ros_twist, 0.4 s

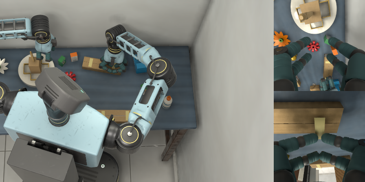R 440 -67 826, -32 -5 -95, 14 -99 1, 4, tips 19 -9 109, 19 11 109, -19 7 108, -19 -7 108. L 380 201 951, 0 0 -100, 99 13 0, 31, tips 19 24 131, 19 -23 131, -19 -24 131, -19 23 131. Base. Camera -336 -277 2667, 36 4 -93, 29 -96 7

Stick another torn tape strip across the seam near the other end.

right_twist: {linear: {x: -0.002, y: 0.002, z: -0.029}, angular: {x: 0.03, y: 0.08, z: 0.00}}
right_gripper: {position: 0.000}
right_thumb: {thumb_x: 0.000, thumb_y: 0.000, thumb_z: 0.000}
right_index: {index_x: 0.000, index_y: 0.000, index_z: 0.000}
right_middle: {middle_x: 0.000, middle_y: 0.000, middle_z: 0.000}
right_ring: {ring_x: 0.000, ring_y: 0.000, ring_z: 0.000}
left_twist: {linear: {x: 0.000, y: 0.000, z: 0.000}, angular: {x: 0.00, y: 0.00, z: 0.00}}
left_gripper: {position: 0.031}
left_thumb: {thumb_x: 0.000, thumb_y: 0.000, thumb_z: 0.000}
left_index: {index_x: 0.000, index_y: 0.000, index_z: 0.000}
left_middle: {middle_x: 0.000, middle_y: 0.000, middle_z: 0.000}
left_ring: {ring_x: 0.000, ring_y: 0.000, ring_z: 0.000}
cmd_vel: {linear: {x: 0.000, y: 0.000}, angular: {z: 0.000}}
